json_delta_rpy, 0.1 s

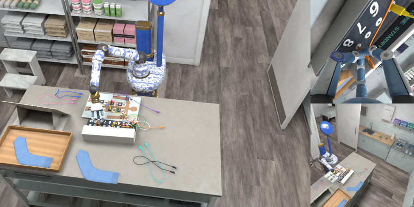R 648 -234 77, 68 22 -70, 67 21 72, 0, tips 0 -3 141, 10 2 144, -10 1 144. Base. Camera 1857 306 1796, -64 -6 -76, -11 99 1

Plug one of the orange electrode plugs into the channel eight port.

{"arm": {"position": {"x": -0.5, "y": -0.1, "z": -1.7}, "grip": 0.21}}
